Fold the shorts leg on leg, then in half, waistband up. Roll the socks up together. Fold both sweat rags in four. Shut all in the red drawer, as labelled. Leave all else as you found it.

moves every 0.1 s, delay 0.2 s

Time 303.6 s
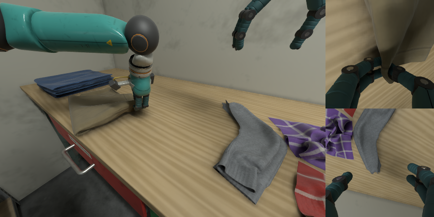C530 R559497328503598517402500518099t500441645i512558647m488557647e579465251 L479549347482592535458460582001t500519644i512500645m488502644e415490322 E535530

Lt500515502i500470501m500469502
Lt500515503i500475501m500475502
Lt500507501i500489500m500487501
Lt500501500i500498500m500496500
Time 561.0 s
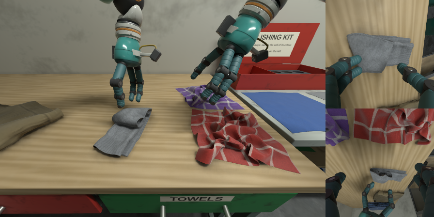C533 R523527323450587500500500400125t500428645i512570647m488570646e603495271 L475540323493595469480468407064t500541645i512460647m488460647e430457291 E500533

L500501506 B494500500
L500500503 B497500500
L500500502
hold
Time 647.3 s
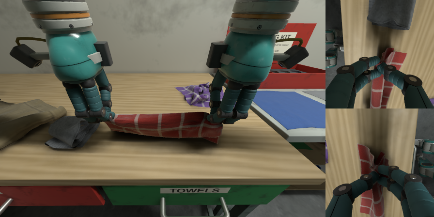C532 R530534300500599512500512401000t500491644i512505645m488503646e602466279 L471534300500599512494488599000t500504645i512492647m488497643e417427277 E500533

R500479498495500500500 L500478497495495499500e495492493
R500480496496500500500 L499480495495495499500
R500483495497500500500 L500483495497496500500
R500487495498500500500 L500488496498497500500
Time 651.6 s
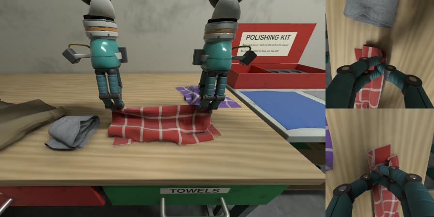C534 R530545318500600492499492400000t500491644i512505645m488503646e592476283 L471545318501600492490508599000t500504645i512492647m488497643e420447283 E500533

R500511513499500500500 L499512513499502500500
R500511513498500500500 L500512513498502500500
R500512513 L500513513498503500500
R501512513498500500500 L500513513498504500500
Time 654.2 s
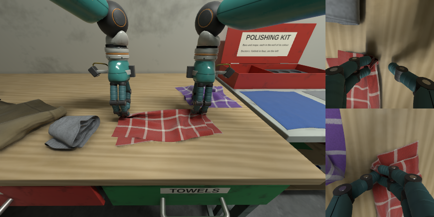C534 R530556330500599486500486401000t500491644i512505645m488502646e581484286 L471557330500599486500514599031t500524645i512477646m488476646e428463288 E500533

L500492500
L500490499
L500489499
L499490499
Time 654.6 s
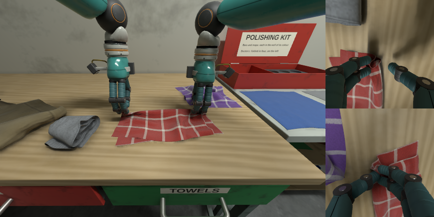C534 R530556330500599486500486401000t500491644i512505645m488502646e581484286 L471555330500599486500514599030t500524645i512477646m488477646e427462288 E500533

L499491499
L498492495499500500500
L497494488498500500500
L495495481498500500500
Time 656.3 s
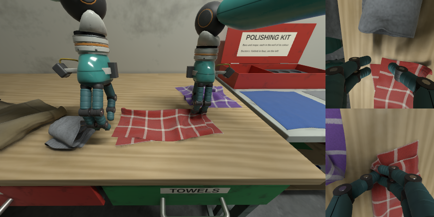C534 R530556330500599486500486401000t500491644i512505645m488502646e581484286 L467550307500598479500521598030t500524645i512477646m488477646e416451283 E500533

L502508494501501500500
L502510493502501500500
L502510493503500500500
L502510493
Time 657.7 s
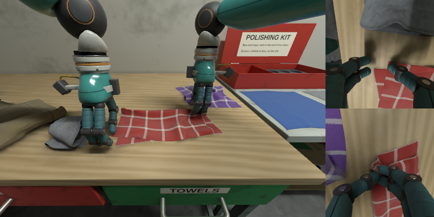C534 R530556330500599486500486401000t500491644i512505645m488502646e581484286 L468558302500599483501517599030t500524645i512477646m488477646e417452284 E500533

L500502501
L500503500
hold
L500502500
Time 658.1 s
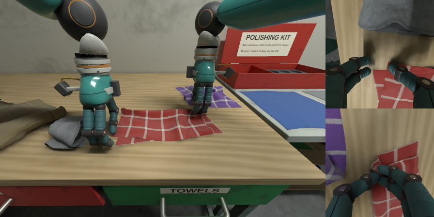C534 R530556330500599486500486401000t500491644i512505645m488502646e581484286 L468559302500599483501517599030t500524645i512477646m488477646e417453284 E500533

L500503500
hold
L500500500t500501501
hold
L500500499t500502501
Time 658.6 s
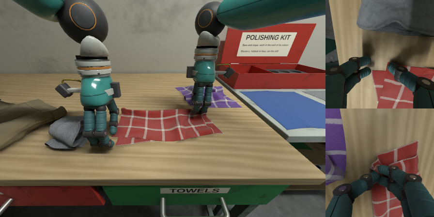C534 R530557330500599486500486401000t500491644i512505645m488502646e581484286 L468559302500599484501516599029t500523645i512477646m488477646e417453284 E500533

hold
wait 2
L500501499
L501501498
L502501496
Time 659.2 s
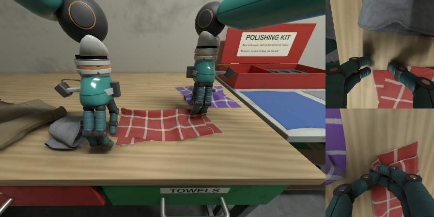C534 R530556330500599486500486401000t500491644i512505645m488502646e581484286 L468559302500599484501516599030t500524645i512477646m488477646e417453284 E500533

L503501494500500500500
L503501494
L503502494
L502502494
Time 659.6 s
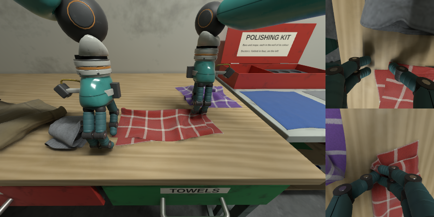C534 R530556330500599486500486401000t500491644i512505645m488502646e581484286 L468559301500599484500516599031t500525646i512477646m488477646e417453284 E500533

L502501493
L502502493
L503502493t500499500
L503502493
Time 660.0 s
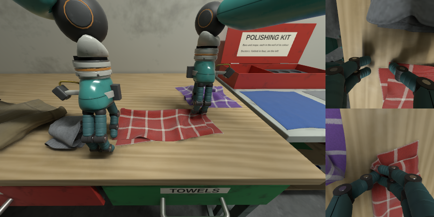C534 R530556330500599486500486401000t500491644i512505645m488502646e581484286 L469559299500599484500516599031t500525646i512477646m488477646e418452284 E500533

L502502493
L501501494t500499500
L501501495
Lt500499500
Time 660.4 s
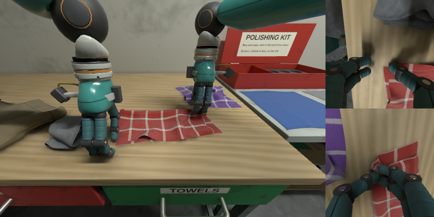C534 R530556330500599486500486401000t500491644i512505645m488502646e581484286 L471559296500599484501516599031t500525646i512477646m488477646e418452284 E500533

hold
Lt500499500
hold
Rt500517491i500488494 Lt500501500i500498500m500498500
Rt500510495i500495497m500494496 Lt500502500
Rt500495499i500509500m500510499
Rt500484501i500519501m500521500 Lt500502500
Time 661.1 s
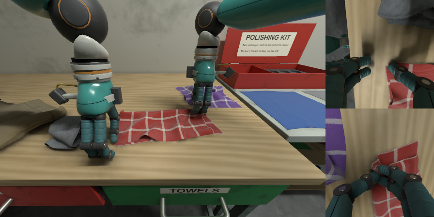C534 R530556330500599486500486401000t500491644i512505645m488502646e581484286 L471559295500599484500516599031t500524646i512476646m488476646e418451284 E500533

Rt500481502i500520502m500523501
Rt500486502m500517501 Lt500502500
Rt500494501i500506501m500507501 Lt500503501
Ri500502500
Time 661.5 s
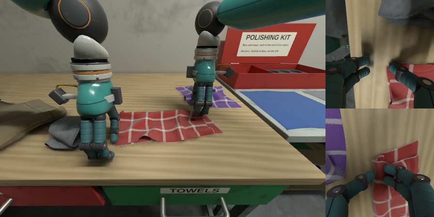C534 R530556330500599486500486401022t500479645i512519646m488518646e581484286 L471559295500599484501516599033t500525645i512475646m488475646e418452284 E500533

hold
R500500500 L500500500
L500499500t500503501
R500499499 L500498501
L500498501
R500497500 L500496500t500499499
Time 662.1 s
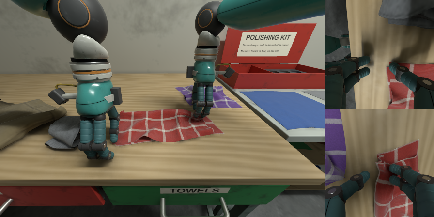C534 R530556330500599486500486401034t500473646i512525647m488525647e581484286 L471559295500599484501516599035t500526646i512475646m488475646e418451284 E500533

R500495500 L500495500
R500492500 L500493500
R500491499 L500492500t500499500
R500490499 L500491500
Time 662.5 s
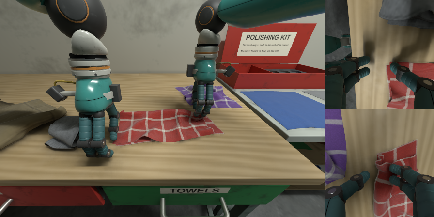C534 R530555330500599486500486401035t500473646i512525647m488525647e582483286 L471557295500599484500516599035t500527645i512475646m488475646e418450284 E500533

R500489500 L500491500
R500490500500502500500 L501491500500503500500
R500491498501506500500 L501491501500506499500
R500492495501511501500 L502491504501510498500
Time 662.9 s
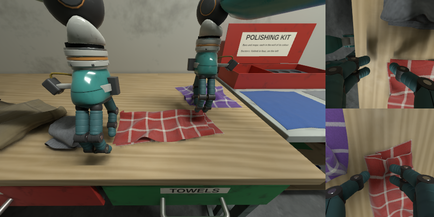C534 R530550329500599486500486401035t500473646i512525647m488525647e583481286 L471553295500599484501516599034t500526645i512475646m488475646e417448283 E500533

R500492493502515501500 L503490508501514498500
R500493490502516501500 L505490512501516498500
R500493487502517501500 L507490515501517498500
R500493485501517501500 L508490517502517498500
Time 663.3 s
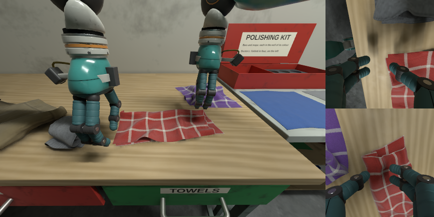C534 R530547328497599489485488402035t500473646i512525647m488525647e586479285 L472549297500599485515515598034t500526645i512475646m488475646e416447282 E500533

R499494483501516501500e516493494 L509490519502516498500
R499495483502516501500 L510492520501516497500
R499495483502517501500 L509493520501516497500
R498496484502517501500 L509494519502517498500
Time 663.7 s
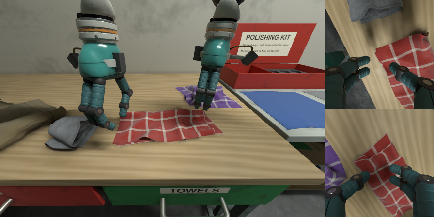C534 R529544321493600493461491408035t500473646i512525647m488525647e593477282 L475545304500599488540512591034t500526645i512475646m488475646e418447283 E500533

R498497485502517501500 L510496518502517498500
R498499487502517501500 L509499516500516498500
R497500489502516500500 L509500514499516497500
R495500490502516500500 L508500514500516497500
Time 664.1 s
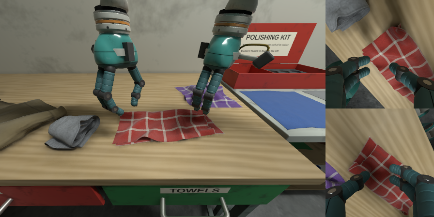C533 R529537315491600499439493421035t500473646i512525647m488525647e599470280 L479537313500599489562508578034t500526645i512475646m488475646e421444285 E500533

R493500490502517500500 L509500514500516498500
R491500490502517500500 L509500513499516498500
R490500490502516499500 L510501512499516497500
R489500491502516499500 L509501513499516497500
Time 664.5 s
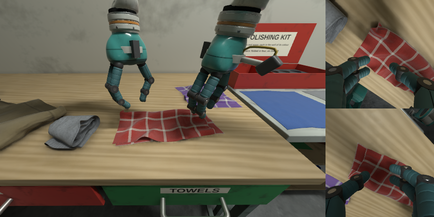C533 R526536310491599506419496441035t500473646i512525647m488525647e600470280 L484537320501599488581506559034t500526645i512475646m488475646e427450287 E500533

R487500491502517500500 L510500513499516498500
R486500491502517500500 L510500512499516498500
R486500492502517499500e485499507 L510500512499517498500
R485500492502517499500e484499507 L510500512499517497500
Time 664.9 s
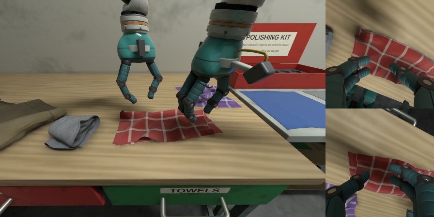C533 R522537306493599510409498460035t500473646i512525647m488525647e597471281 L487537324502599486592504540034t500526645i512475646m488475646e431454289 E500533

R486500493502515500500 L510500511499515497500
R491501496502509500500 L506501506500509499500
L503500502
R500500500500501500500
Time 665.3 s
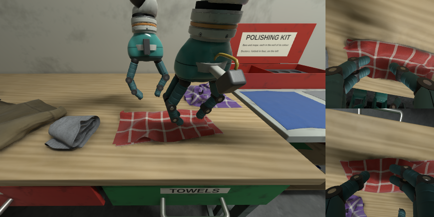C534 R516542303497599515401500483035t500473646i512525647m488525647e591477283 L492542329503599484599500516034t500526645i512475646m488475646e438463290 E500533

hold
R500500500
Rt500496500i500504500m500504500 Lt500505500i500495500m500496500
R497502502i500505500m500505500 L503502500m500495500
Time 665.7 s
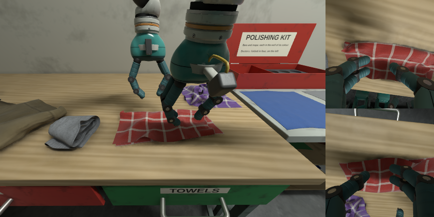C534 R515542302498599516401500487035t500473646i512525647m488525647e590477284 L493542330502599484599500514034t500526645i512475646m488475646e439464290 E500533

R494504505t500496500 L507504501500501500500
R492508507500501501500 L511508501499501501500
R490510508 L514511500499502501500
R490512508501501502500 L514512500499502501500
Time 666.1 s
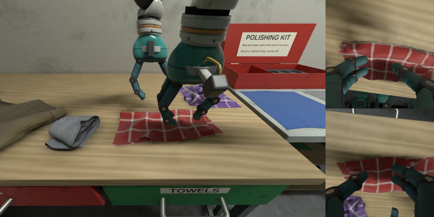C534 R513543304498599516401500487043t500469646i512530647m488530647e588478284 L494544330502599484599500513043t500531645i512470646m488470646e441464290 E500533

R490513507501501502500 L512512501
R492513505 L510514500500501501500
R493514504500501501500 L508515500500501501500
R494515503 L507515500500501501500
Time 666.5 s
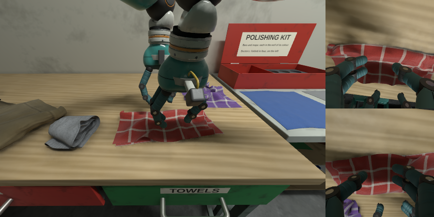C534 R509549307496599516401498488044t500469646i512530647m488530647e585481285 L500549330500598483599502511044t500531645i512470646m488470646e449469290 E500533

R495515502 L506515500
R497512501 L504513500
R498509501 L502510500
R499505500 L501505500
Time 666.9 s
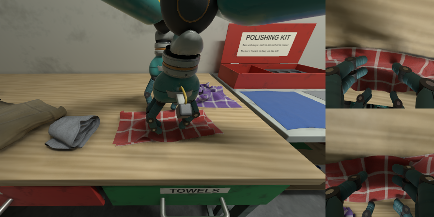C534 R506555308495599516401497489044t500469646i512530647m488530647e582485285 L503555330498598482599503510044t500531645i512470646m488470646e454474289 E500533

hold
R500500500
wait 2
R500501500 L500501500
R500502500 L500502500
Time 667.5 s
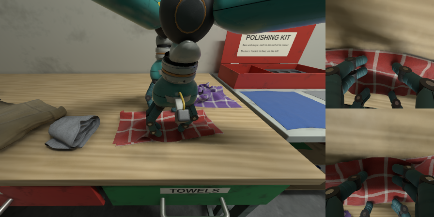C534 R506557309495599516401497489044t500469646i512530647m488530647e581487285 L503557330498598483599503510044t500531645i512470646m488470646e455476289 E500533

R500502500 L500503499
R500502501 L500503499
R500503501 L500503500
L500503500
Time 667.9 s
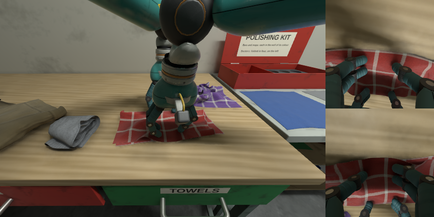C534 R506557309495599516401497489044t500469646i512530647m488530647e581487285 L503558330499598483599503510044t500531645i512470646m488470646e455477288 E500533

R500502500 L500503500
R499502500 L499502499
R499503500 L499503499
R500503500
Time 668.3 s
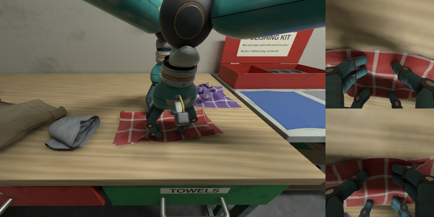C534 R506558309495599516401497489044t500469646i512530647m488530647e581488285 L503560330499598483599503510044t500531645i512470646m488470646e456478288 E500533

L500502500
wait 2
Rt500505500i500496500m500495500 L500502500t500496500i500504500m500505500
hold
Rm500495500 Lt500496500
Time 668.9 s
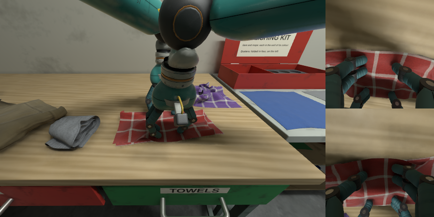C534 R506559309495598517401497489044t500469645i512529646m488530647e581488285 L503560330499598483599503510044t500531645i512470646m488470646e455478288 E500533

R500502500t500505500i500496500m500495500 Lt500496500i500504500m500504500
Rt500505500i500496500m500495500 Lt500496500i500504500m500504500
Rt500505500i500496500m500495500 Lt500496500m500504500
Rt500505500i500496500m500495500 Lt500496500i500504500m500504500
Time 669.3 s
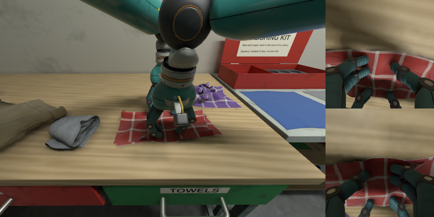C534 R506559309495599516401497489036t500473645i512527646m488525647e581488285 L503560330499598483599503510037t500528645i512473646m488475646e455478289 E500533

R501501501t500505500i500496500m500495500 Lt500496500m500504500
Rt500505500i500496501m500495500 Lt500496500i500504500m500504500
R501502501t500505500i500496501m500495500 Lt500496500m500504500
Rt500505500i500496500m500494500 Lt500496500i500504500m500504500
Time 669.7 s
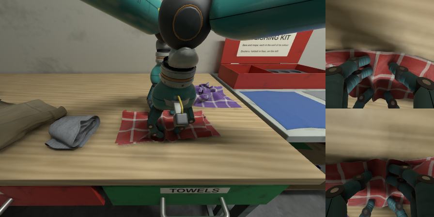C534 R506559309495599516401497489025t500478645i512523646m488519647e581488285 L503560330499598483599503510029t500524645i512476646m488479646e455478289 E500533

Rt500505500i500495500m500494500 Lt500496500m500504500
Rt500505500i500495500m500494500 Lt500495500i500503501m500504500
Rt500505500m500494499 Li500503501m500504500
Rt500505500i500496501m500494500 Lt500495500i500504500m500504500
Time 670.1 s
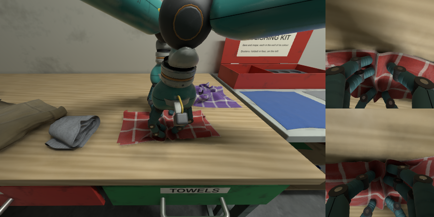C534 R506559309494598516401496489015t500484646i512519646m488513647e581488285 L503560330499598483599503510022t500520645i512480646m488484646e455478289 E500533

R501503500t500505500i500496501m500494500 Lt500495500i500504500m500505500
Rt500505500i500496501m500495500 Lt500495500i500504500m500505500
Rt500505500i500495500m500494499 Lt500495500i500504501m500505500
Rt500506499i500495500m500494499 Lt500495500i500504501m500506500
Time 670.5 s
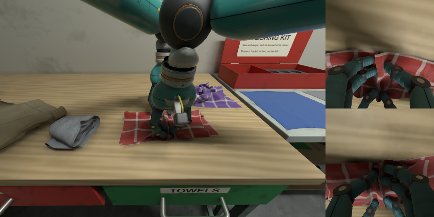C534 R506558309494598517401496489003t500490646i512514646m488507647e581488285 L503560330498598483599503510013t500515645i512483646m488488647e456478289 E500533

R502503500t500504499i500495500 L500503500t500494499i500504500m500507499
Rt500502499i500495500m500497499 Lt500494499i500505500m500508499
Rt500510496i500494498m500491496 L500503500t500498499i500505500m500503498
R502503500t500519491i500488495m500485493 Li500505500m500503498
Rt500525486i500484492m500480489 L500502500t500497499i500501500m500506498
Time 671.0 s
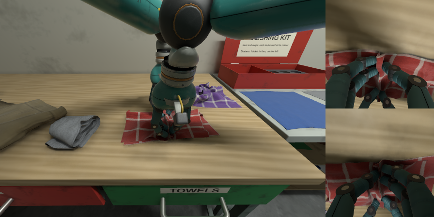C534 R506558309494598517401496489000t500491647i512510647m488506648e581488285 L503560330499599483599503510006t500512646i512487647m488490649e456478289 E500533

Lt500489496i500505498m500512496
Lt500481491i500511495m500518493
Lt500476488i500515493m500521490
Lt500479489
hold
